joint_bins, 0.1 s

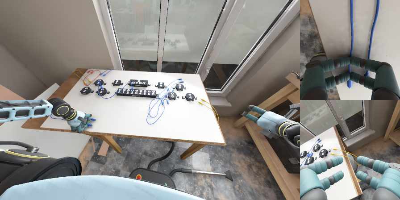R joints 114 113 -122 135 -131 45 -30, 459 -396 189, 78 0 -62, -24 -92 -30, 25, tips 19 -21 109, 19 21 109, -19 21 109, -19 -21 109. L joints 7 107 -50 116 86 -40 -161, 314 464 8, 9 0 -100, 100 -1 9, 0, tips 19 5 107, 19 -6 107, -19 -7 106, -19 6 106. Torso joints 693. Base. Head 12 50. Camera 125 14 588, 62 13 -77, 21 -98 0

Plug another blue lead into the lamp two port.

128 128 128 128 128 128 128 57 128 128 128 128 128 128 128 128 128 128 128 128 128 129 128 129 129 128 128 0 128 130 129 128 126 130 128 126 130 128 130 130 128 128 128 128 128 128
